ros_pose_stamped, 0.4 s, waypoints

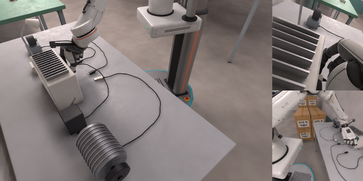R 658 299 899, 25 4 -97, 25 -97 3, 1, tips 24 51 153, 31 82 157, 9 64 89, -14 61 80, -31 59 72. Base. Camera 542 1060 1457, -20 -67 -71, -96 29 0
pose: {position: {x: 0.6581, y: 0.2993, z: 0.8989}, orientation: {x: -0.984, y: -0.125, z: -0.125, w: 0.003}}
gripper: {position: 0.0009}
thumb: {thumb_x: 0.0235, thumb_y: 0.0508, thumb_z: 0.1533}
index: {index_x: 0.0309, index_y: 0.0821, index_z: 0.1566}
middle: {middle_x: 0.0093, middle_y: 0.0640, middle_z: 0.0891}
ring: {ring_x: -0.0144, ring_y: 0.0609, ring_z: 0.0796}
little: {little_x: -0.0313, little_y: 0.0595, little_z: 0.0725}
base: {forward: 0.0000, left: 0.0000, turn_left: 0.000}

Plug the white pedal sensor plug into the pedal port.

pose: {position: {x: 0.6690, y: 0.3054, z: 0.8994}, orientation: {x: -0.984, y: -0.131, z: -0.124, w: 0.004}}
thumb: {thumb_x: 0.0278, thumb_y: 0.0699, thumb_z: 0.1435}
index: {index_x: 0.0295, index_y: 0.0628, index_z: 0.1452}
middle: {middle_x: 0.0093, middle_y: 0.0640, middle_z: 0.0887}
ring: {ring_x: -0.0145, ring_y: 0.0608, ring_z: 0.0790}
little: {little_x: -0.0302, little_y: 0.0585, little_z: 0.0731}
base: {forward: -0.0005, left: 0.0007, turn_left: 0.000}
